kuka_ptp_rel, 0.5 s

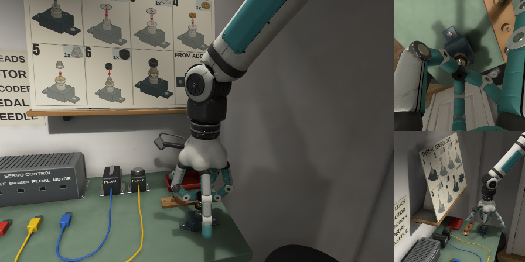R joints -60 40 100 0 41 119, 332 479 70, -1 0 -100, 52 -86 0, 17, tips 0 -17 132, 104 -34 137, 10 13 132, -10 13 132, -107 -35 133. Torso joints 743. Camera -93 435 368, 94 13 -31, 16 -99 5

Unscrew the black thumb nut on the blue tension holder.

PTP_REL {A1 -0.06, A2 0.11, A3 -0.18, A4 -0.27, A5 0.18, A6 -57.52}
GRIP(1.9)
SET_index({index_x -4.1, index_y 1.2, index_z 2.7})
SET_little({little_x 9.2, little_y 3.0, little_z 6.5})
